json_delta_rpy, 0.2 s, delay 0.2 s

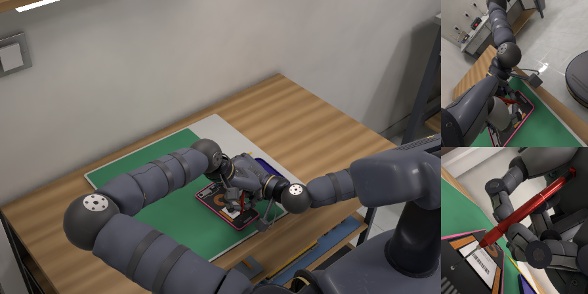R 608 68 836, 73 24 -64, 46 51 73, 0, tips 35 65 102, 20 42 63, 5 40 64, -10 38 59, -22 37 55. L 471 73 851, 2 5 -100, -5 100 5, 0, tips 18 -34 106, 20 -54 108, 7 -46 62, -10 -43 56, -22 -42 51. Base. Camera -283 470 1796, 69 -31 -66, -39 -92 2

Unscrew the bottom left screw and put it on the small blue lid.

{"left": {"position": {"x": -0.2, "y": 0.7, "z": 0.0}, "rotation": {"roll": 0.0, "pitch": 0.0, "yaw": 4.9}}}
